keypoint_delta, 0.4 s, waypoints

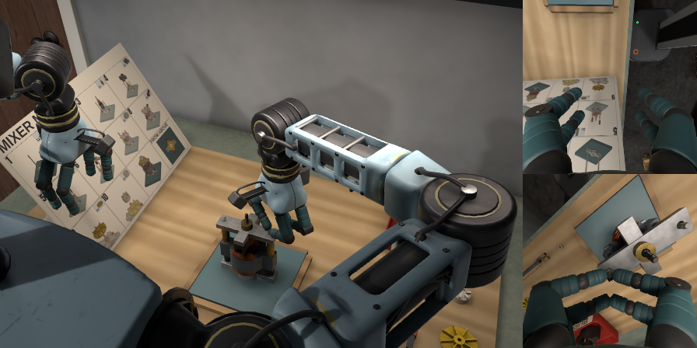R 23 636 613, 0 100 0, -53 0 85, 5, tips 19 -10 109, 19 11 109, -19 7 109, -19 -6 110. L -314 565 654, 1 100 0, -39 1 -92, 74, tips 18 45 131, 19 -45 131, -19 -45 131, -19 45 131. Base. Camera 780, -1 64 77, 100 1 0

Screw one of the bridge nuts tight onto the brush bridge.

R501501497495500502508500497t500503499i500495498m500499498r500502497 L500500500499500496502500504t500500500i500500500m500500500 B500500500
